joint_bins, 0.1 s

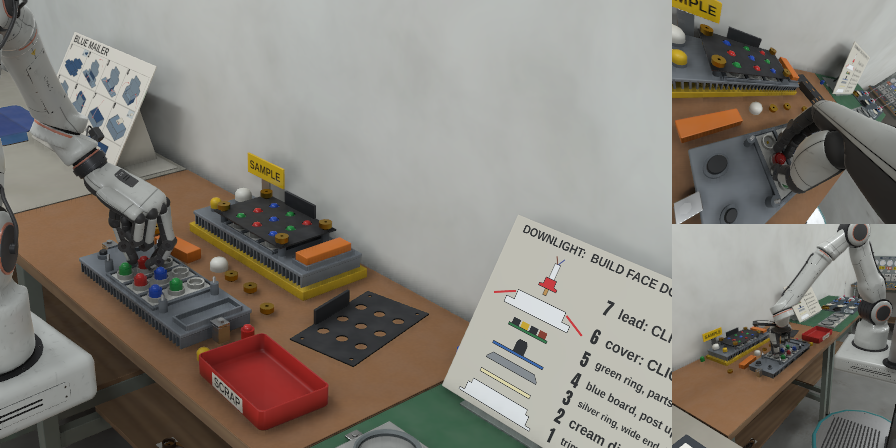R joints -43 19 122 -64 66 113, 476 204 62, 0 0 -100, 56 -83 0, 19, tips 22 43 176, 34 84 178, 9 84 177, -14 61 80, -31 59 73. Torso joints 502. Base. Camera -460 -1275 909, 64 65 -41, 72 -69 1

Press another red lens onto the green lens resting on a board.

129 122 130 128 130 122 48 128 128 128 128 129 128 128 130 128 128 127 129 128 128 128 128 128 128 128
